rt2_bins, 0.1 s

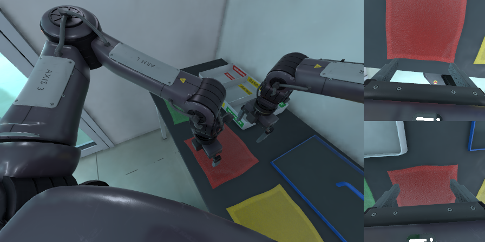R 527 -146 943, 0 0 -100, -71 -71 0, 110. L 372 7 944, 12 -12 -99, -71 -71 0, 110. Base. Camera 128 23 1421, 58 19 -79, 31 -95 0

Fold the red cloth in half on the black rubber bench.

0 128 128 126 128 128 128 0 128 128 127 128 128 128 0 128 128 128
